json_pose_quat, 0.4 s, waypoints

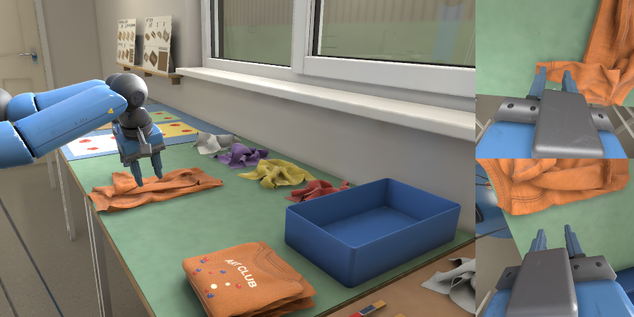R 417 -135 881, 20 24 -95, 98 -3 20, 39. L 444 138 838, 1 0 -100, -9 -100 -1, 34. Base. Camera 140 -965 1209, 51 80 -32, 84 -54 0
{"right": {"position": [0.417, -0.135, 0.881], "rotation": [0.014, -0.698, -0.698, -0.160], "gripper": 0.039}, "left": {"position": [0.444, 0.138, 0.838], "rotation": [0.002, -0.999, 0.046, -0.007], "gripper": 0.034}, "base": [0.000, 0.000, 0.000]}

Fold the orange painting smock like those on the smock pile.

{"right": {"position": [0.417, -0.134, 0.881]}, "left": {"position": [0.431, 0.150, 0.831], "rotation": [0.004, -0.999, 0.046, -0.002]}}
